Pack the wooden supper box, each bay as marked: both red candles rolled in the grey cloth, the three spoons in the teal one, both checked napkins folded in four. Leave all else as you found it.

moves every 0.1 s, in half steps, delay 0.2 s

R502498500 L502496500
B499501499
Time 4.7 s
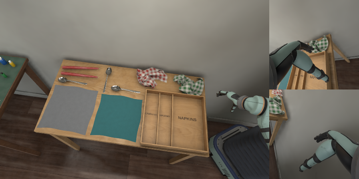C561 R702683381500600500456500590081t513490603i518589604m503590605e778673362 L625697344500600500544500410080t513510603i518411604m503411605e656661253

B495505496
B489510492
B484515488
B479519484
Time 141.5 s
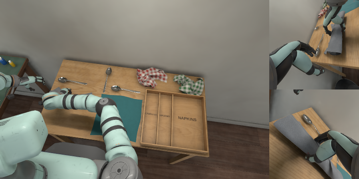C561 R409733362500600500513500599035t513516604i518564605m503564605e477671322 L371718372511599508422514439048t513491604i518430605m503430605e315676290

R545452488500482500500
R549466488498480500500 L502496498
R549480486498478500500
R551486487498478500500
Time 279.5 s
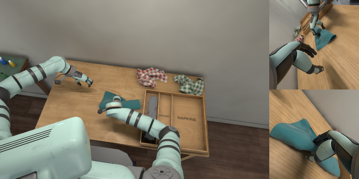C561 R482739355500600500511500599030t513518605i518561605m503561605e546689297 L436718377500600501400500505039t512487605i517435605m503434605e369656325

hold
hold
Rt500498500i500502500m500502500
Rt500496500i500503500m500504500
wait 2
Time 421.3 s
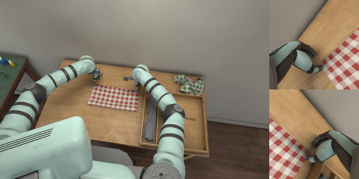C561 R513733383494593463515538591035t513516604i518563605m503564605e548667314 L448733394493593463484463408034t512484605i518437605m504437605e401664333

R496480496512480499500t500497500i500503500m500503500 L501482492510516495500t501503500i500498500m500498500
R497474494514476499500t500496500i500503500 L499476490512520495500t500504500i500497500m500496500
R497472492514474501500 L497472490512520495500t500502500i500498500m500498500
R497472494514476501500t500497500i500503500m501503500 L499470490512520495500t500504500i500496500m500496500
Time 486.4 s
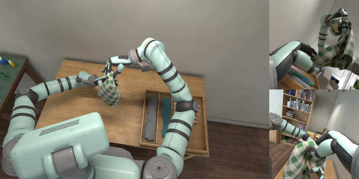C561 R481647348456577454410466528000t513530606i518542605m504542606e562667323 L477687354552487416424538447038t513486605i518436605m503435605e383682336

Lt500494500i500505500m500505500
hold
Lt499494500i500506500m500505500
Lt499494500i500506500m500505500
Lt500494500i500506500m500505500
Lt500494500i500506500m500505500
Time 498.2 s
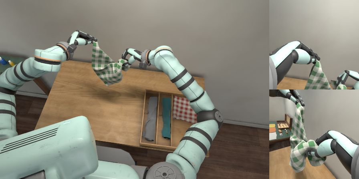C561 R492654369437575482454482587000t513530606i518542605m504542606e577651305 L465626375578553533530514406000t511456603i518459605m501458606e377649331

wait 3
Rt503532484i497480489m500490493
Rt502521491i498489494m500496496 L500496498
Rt500506497i499502499m499503498
Rt500499499i500509501m499506499
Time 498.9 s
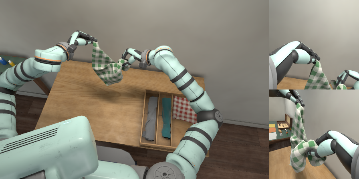C561 R492654369437575482454482587000t513530605i518542605m505543606e577651305 L465626375579552533530514406000t511456603i518459605m501458606e377649331

Ri501507500m499506500
hold
Rt500496500i501504499m499505500
Ri500503500m500503500
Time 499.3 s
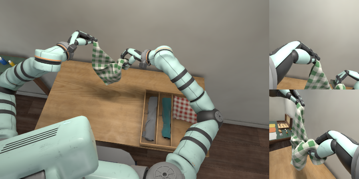C561 R492654369437575482454482587006t513530604i517549606m504549605e577651305 L465626375579552533530514406000t511456603i519459605m501458606e377649331

Ri500502500
hold
Rt500496500i500503500m500504500
hold
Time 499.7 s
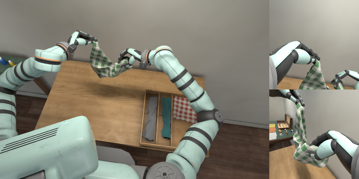C561 R492654369437575482454482587013t512527604i518552605m503552605e577651305 L465626375579552533530514406000t511456603i518459605m501458606e377649331

R502498496m500503500
hold
Rt500496500i500504500m500503500
R500496498
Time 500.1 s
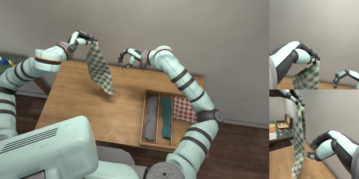C561 R492654369437575482454482587019t512523604i518555605m503556605e577651305 L465626375579552533530514406000t511456603i518459605m501458606e377649331

hold
hold
Rt500496500i500504500m500504500
R502498496
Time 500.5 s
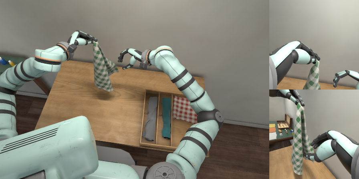C561 R492654369437575482454482587025t512520604i518559605m503558605e577651305 L465626375578552533530514406000t511456603i518459605m501458606e377649331

Rt501495500i500504500m500505500
R502496498t501495500i500504500m500505500
R504498496498504502500i500504500
R509500495495512506500
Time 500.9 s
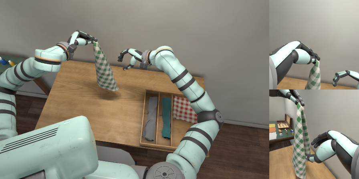C561 R493654369437575482454482587034t513516604i518563605m503563605e577651305 L465626375579552533530514406000t511456603i518459605m501458606e377649331

R515502493493518509500
R519506490493520511500t500499500
R525510488493522511500m500501500
R529512489493522511500
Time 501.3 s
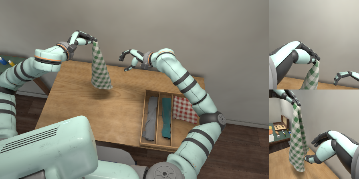C561 R495655368431571486464484592040t513513604i518566605m503566605e581652300 L465626375579552533530514406000t511456603i518459605m501458606e377649331

R531512489493520511500t500499500i500501500
R533514487493520511500
R535516485491520511500
R535516485491520511500
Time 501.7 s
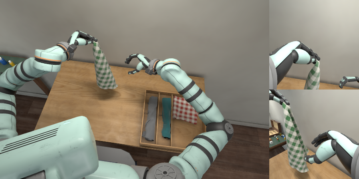C561 R502657367424564494481486597042t513512604i518566605m503567605e587654292 L465626375579552533530514406000t511456603i518459605m501458606e377649331

R533516487493522511500t500499500m500501500
R533516487493522511500
R531516487493520511500i500501500
R527512488493520511500
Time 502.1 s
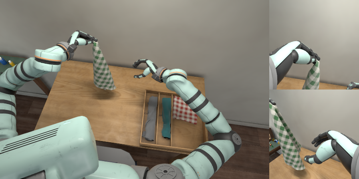C561 R509661364418557504499491600043t513512604i518567605m503567605e593656282 L465626375579552533530514406000t511456603i518459605m501458606e377649331

R523510490493522511500t500499500
R517508489493522511500
R511504493495516510500
R504500496498508504500
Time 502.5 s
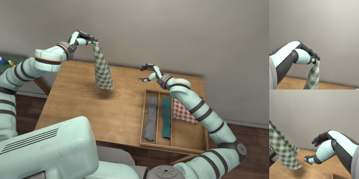C561 R516664362415550515516498599044t513511604i518568605m503568605e595659275 L466626375579552533530514406000t511456603i518459605m501458606e377649331

hold
R496498498500500500500
hold
hold
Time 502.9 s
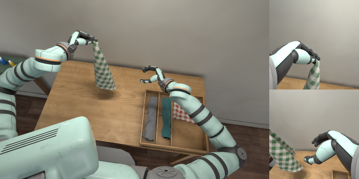C561 R517665362414547519521500598044t513511604i518568605m503568605e595660274 L465626375578553533530514406000t511456603i518459605m501458606e377649331

hold
hold
R498496498
hold
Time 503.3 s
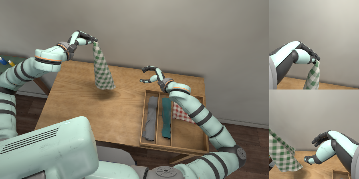C561 R516665362414547519521500598044t513511604i518568605m503568605e595660274 L465626375578553533530514406000t511456603i519459605m501458606e377649331

hold
hold
hold
hold
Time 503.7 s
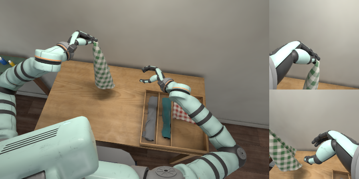C561 R516665362414547519521500598044t513511604i518568605m503568605e595660274 L465626375578553533530514406000t511456603i518459605m501458606e377649331

hold
hold
hold
hold
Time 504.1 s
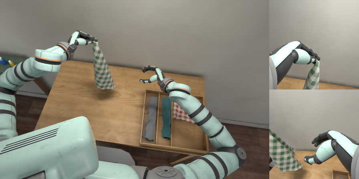C561 R516665362414547519521500598044t513511604i518568605m503568605e595660274 L465626375578553533530514406000t511456603i518459605m501458606e377649331

hold
hold
hold
hold
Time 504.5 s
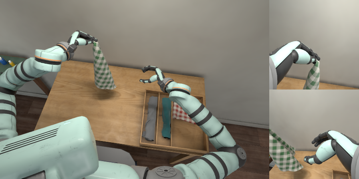C561 R516665362414547519521500598044t513511604i518568605m503568605e595660274 L465626375578553533530514406000t511456603i518459605m501458606e377649331

hold
hold
hold
hold
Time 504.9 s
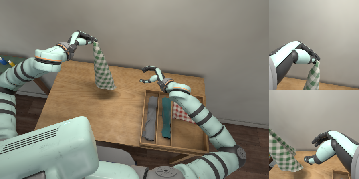C561 R516665362414547519521500598044t513511604i518568605m503568605e595660274 L465626375578553533530514406000t511456603i518459605m501458606e377649331

hold
hold
hold
hold
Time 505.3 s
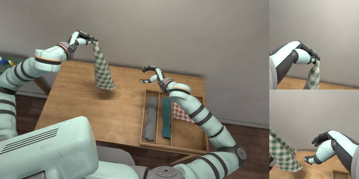C561 R516665362414547519521500598044t513511604i518568605m503568605e595660274 L465626375578553533530514406000t511456603i518459605m501458606e377649331

hold
hold
hold
R496500498500498502500 L498498498500508500500
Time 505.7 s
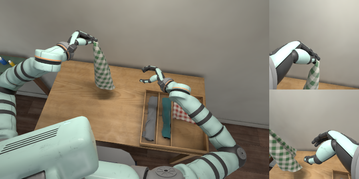C561 R516665362414547519521500598044t513511604i518568605m503568605e595660274 L465626375578553533530514406000t511456603i518459605m501458606e377649331

R494502499t500501500 L498498498500518500500
R494504501500498502500 L496496500500520500500
R494506501502498502500i500499500 L496496500502520500500
R494506501502498502500m500499500 L496498498500520500500
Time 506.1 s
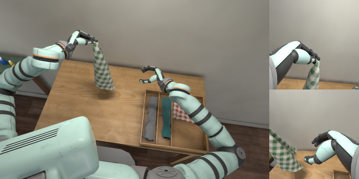C561 R516666362413546518520500598044t513511604i518568605m503568605e594661275 L466626375581553526522513403000t511456603i518459605m501458606e376650330

R492506501500498504500m500499500 L498496498500520500500
R492508501500498504500 L498496498500520500500
R492508501500498502500 L498498498500520500500
R492508501500498502500t500505500i500497500m500499500 L498498498502520500500i497519490
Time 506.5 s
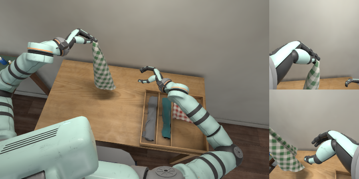C561 R514668363412544516518501598043t513511604i518567605m503567605e593663275 L465626374584553512505513401000t511455603i518459605m501457606e373652328

R492510503502498502500t500501500i500499500 L496496498502520500500
R490512503502498502500t500504500i500497500m500498500 L496496500500520500500
R490510503500498504500t499500500i500499500m501500500 L498498498500520500500
R492510503500498504500t500499500i499500500m500499500 L498498498500520498500
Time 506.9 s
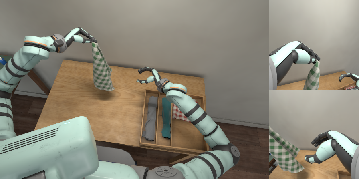C561 R513671364411543515517500599039t513514604i518565605m503566605e592665276 L465626374585553501492514401000t511455603i518459605m501457606e372652327

R492510503502498502500t500499500i500501500 L498496498500520500500
R490512501502498502500 L498496498500520500500
R490512503500498502500i500499500 L500498498500520500500
R490510503500498502500t500501500i500499500 L500498498500520500500
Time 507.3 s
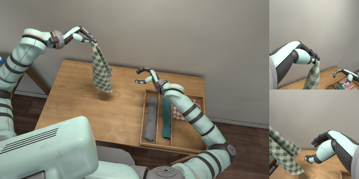C561 R511673365409540514515500599039t513514604i517565605m503565605e590667277 L465626374584553488477514404000t511455603i518459605m501457606e372653327

R490510503500498502500t500500501i501500500 L498496498500520500500
R492512503500498502500t500504500i500498500m500498500 L498496498500518500500
R492510503502498504500t500501500i500499500m500499500 L498498498500518500500
R490508503502498504500m500499500 L498498498500520500500
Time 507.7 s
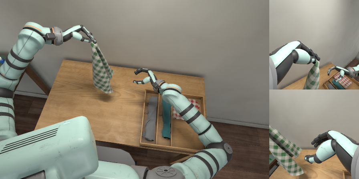C561 R508677367408538512513501599038t513514605i518564605m503565605e588670279 L464626374581552474461514409000t510455602i518459605m501457606e374653328

R492510501500498502500 L500496498502520500500
R492510501500498502500 L500496498502520500500
R492510503502498502500t500501500 L500498498500520500500
R492508503502498502500i500499500m500499500 L498498498500520500500
